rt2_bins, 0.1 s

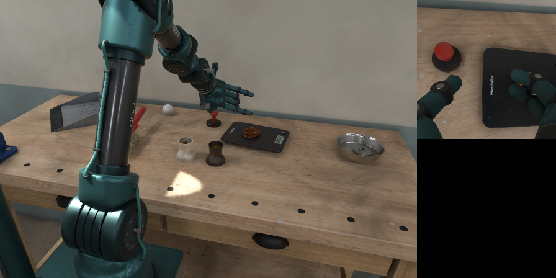R 649 -104 110, 66 -25 -71, -11 -97 23, 60, tips 0 -41 140, 35 101 130, 12 37 139, -12 37 139, -35 99 132. Camera -395 -315 562, 85 22 -48, 25 -97 0

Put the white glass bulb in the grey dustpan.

0 133 146 128 129 127 139 141 128 131 127 128 127 129 128 126 128 128 126 128 128 127 129
